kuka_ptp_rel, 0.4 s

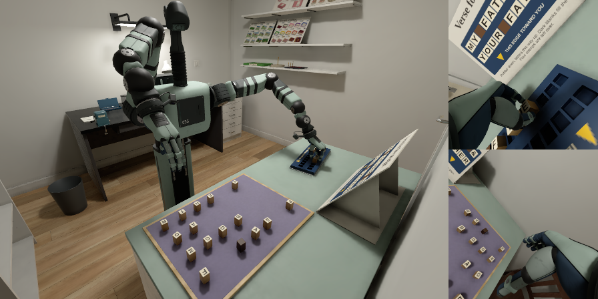R joints 165 -13 -38 115 -39 -18 -2, 483 -291 303, 0 0 -100, 100 0 0, 81, tips 13 -10 103, 18 89 104, 3 90 105, -11 90 102. L joints 125 65 26 91 28 7 -56, 532 461 37, -1 0 -100, -98 -18 0, 6, tips 13 -27 104, 14 -54 105, 5 -37 52, -8 -37 47. Torso joints 692. Base. Camera 924 -498 561, -67 59 -45, 66 75 -1

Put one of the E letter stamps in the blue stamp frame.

R: PTP_REL {A1 -0.05, A2 -0.01, A3 0.04, A4 -0.07, A5 0.02, A6 -0.01, A7 0.06}
L: PTP_REL {A1 -0.75, A2 -0.30, A3 0.04, A4 -0.40, A5 -0.61, A6 -0.05, A7 0.12}
L: GRIP(0.0)
L: SET_thumb({thumb_x -0.9, thumb_y 12.1, thumb_z 4.9})
L: SET_index({index_x -1.8, index_y -12.6, index_z 5.6})
